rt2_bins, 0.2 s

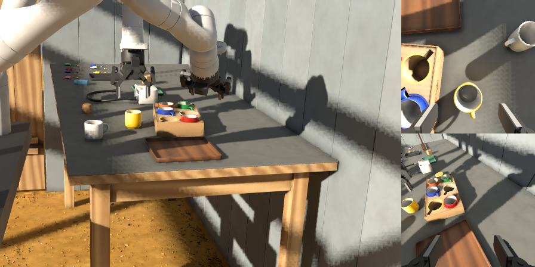R 690 -119 184, 24 73 -64, 92 -38 -9, 72. L 512 175 111, 0 -26 -97, -100 0 0, 83. Camera 347 -1595 502, 21 94 -28, 98 -20 5

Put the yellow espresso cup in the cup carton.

0 128 128 128 128 128 128 40 129 124 119 128 128 119 8
